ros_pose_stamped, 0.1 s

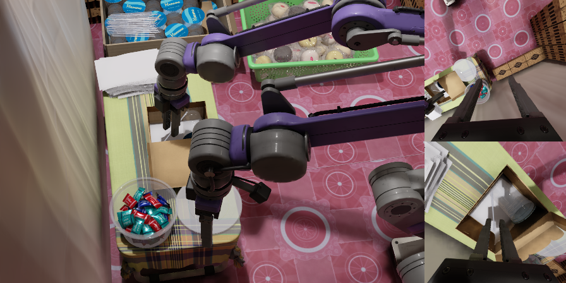R 621 -398 279, 7 5 -100, -58 82 0, 18. L 590 10 539, 0 0 -100, 37 93 0, 60. Camera 692 571 1619, -10 -56 -82, -99 16 1
right_pose: {position: {x: 0.6214, y: -0.3983, z: 0.2786}, orientation: {x: -0.303, y: 0.952, z: 0.012, w: 0.039}}
right_gripper: {position: 0.0181}
left_pose: {position: {x: 0.5905, y: 0.0098, z: 0.5390}, orientation: {x: -0.189, y: -0.982, z: 0.000, w: 0.000}}
left_gripper: {position: 0.0603}

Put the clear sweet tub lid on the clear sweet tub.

right_pose: {position: {x: 0.6185, y: -0.3974, z: 0.3066}, orientation: {x: -0.302, y: 0.952, z: 0.012, w: 0.039}}
left_pose: {position: {x: 0.5904, y: 0.0099, z: 0.5392}, orientation: {x: -0.409, y: -0.912, z: 0.000, w: 0.000}}
left_gripper: {position: 0.0203}
